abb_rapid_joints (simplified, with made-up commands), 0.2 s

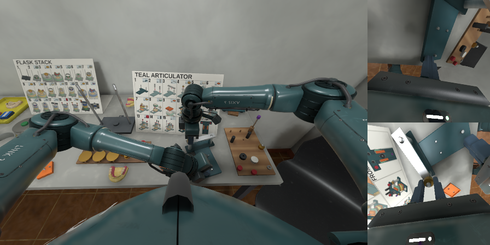R joints 83 21 -97 95 -97 81 -13, 438 -39 86, 0 0 -100, -100 3 0, 23. L joints 71 18 -109 115 -140 46 -50, 320 -96 29, 16 -57 -81, 22 -78 59, 0. Torso joints 405. Base. Head -2 47. Camera 109 -2 533, 69 -2 -73, -3 -100 0
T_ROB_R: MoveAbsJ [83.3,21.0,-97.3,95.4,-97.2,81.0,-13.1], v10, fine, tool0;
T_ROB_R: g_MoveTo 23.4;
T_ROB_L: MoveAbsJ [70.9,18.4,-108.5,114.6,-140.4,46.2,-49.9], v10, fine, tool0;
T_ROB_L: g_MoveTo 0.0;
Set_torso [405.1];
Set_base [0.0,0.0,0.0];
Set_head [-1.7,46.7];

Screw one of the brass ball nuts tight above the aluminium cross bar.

T_ROB_R: MoveAbsJ [82.5,21.2,-96.2,95.6,-98.0,81.6,15.7], v30, fine, tool0;
T_ROB_R: g_MoveTo 0.0;
T_ROB_L: MoveAbsJ [70.6,18.1,-108.7,114.0,-140.4,46.0,-50.0], v20, fine, tool0;
T_ROB_L: g_MoveTo 0.4;
